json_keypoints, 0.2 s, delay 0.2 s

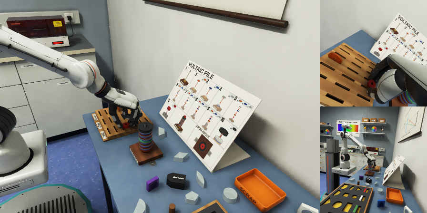R 528 -88 45, 0 -1 -100, 100 -4 0, 23, tips 21 44 176, 34 89 179, 9 88 178, -14 61 80, -31 59 72. Camera 326 -806 576, 39 76 -52, 90 -45 2
{"arm": {"points": [527.4, -87.7, 164.8, 506.3, -87.6, 44.7, 549.3, -89.2, 44.9], "thumb": [21.4, 43.9, 176.4], "index": [33.7, 88.6, 178.6], "middle": [8.7, 87.9, 177.7], "ring": [-14.2, 60.6, 79.8], "little": [-31.1, 59.3, 72.2]}}

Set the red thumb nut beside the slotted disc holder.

{"arm": {"points": [527.6, -87.9, 164.4, 503.7, -87.7, 44.3, 552.1, -89.5, 44.5], "thumb": [21.3, 40.8, 176.7], "index": [33.8, 91.9, 178.6], "middle": [8.7, 91.1, 177.8], "ring": [-14.8, 60.5, 80.2], "little": [-30.5, 59.2, 72.2]}}
